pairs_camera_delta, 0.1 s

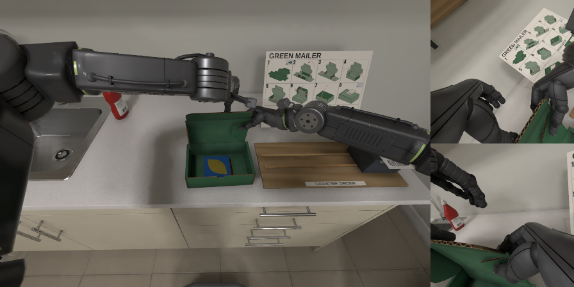R 78 -58 561, -82 46 32, -10 -68 72, 2, tips 9 30 104, 19 42 103, 4 46 103, -10 48 101, -22 48 91. L 45 -114 507, 9 44 90, -29 87 -40, 50, tips 12 -10 105, 18 -73 106, 4 -73 105, -11 -74 102, -23 -75 92. Base. Head 0 48. Camera 1449, 0 -67 -74

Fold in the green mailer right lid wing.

R: position x=+0 y=+0 z=+5 rotation rx=-0.3 ry=+0.2 rz=+0.1 grip=-2 thumb thumb_x=+2 thumb_y=+31 thumb_z=-16 index index_x=-2 index_y=-8 index_z=-4 middle middle_x=+0 middle_y=-7 middle_z=-3 ring ring_x=+0 ring_y=-4 ring_z=-1 little little_x=+0 little_y=-2 little_z=-1 | L: position x=+0 y=+28 z=+8 rotation rx=+4.1 ry=+1.2 rz=-0.8 grip=+6 thumb thumb_x=+1 thumb_y=+7 thumb_z=-1 index index_x=+0 index_y=+0 index_z=+0 middle middle_x=+0 middle_y=+0 middle_z=+0 ring ring_x=+0 ring_y=+0 ring_z=+0 little little_x=+0 little_y=+0 little_z=+0 | base forward=+0 left=+0 turn_left=+0.0
